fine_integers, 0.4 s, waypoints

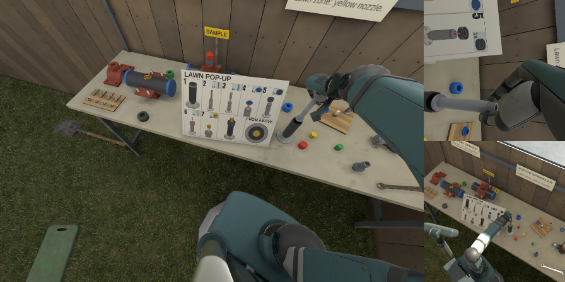R 514 102 264, 42 -34 -84, 65 76 2, 6, tips 16 30 124, 16 59 126, 6 44 66. Base. Camera -5 207 658, 41 25 -88, 53 -85 0
51437,10242,26444,9026,24263,-2407,641,1556,2997,12439,1617,5851,12586,647,4426,6587,0,0,0

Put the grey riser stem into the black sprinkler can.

51607,10347,25444,9011,24293,-2385,0,1570,3540,12323,1682,5363,12448,645,4428,6603,1,0,-10
